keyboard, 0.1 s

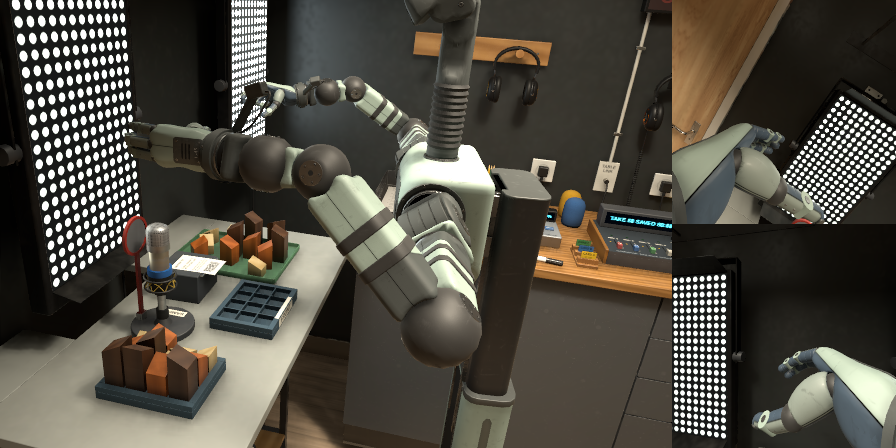R -190 278 1415, -60 48 -64, -80 -42 44, 58, tips 13 4 105, 20 74 106, 5 75 105, -8 34 56. L -223 195 777, -36 9 93, 93 4 36, 81, tips 13 10 103, 18 -89 104, 3 -89 105, -11 -90 102. Base. Camera 710, 3 38 92, 100 -7 0

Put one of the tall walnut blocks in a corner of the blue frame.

R> a9 f15 w7 i5 e2 l2 x16
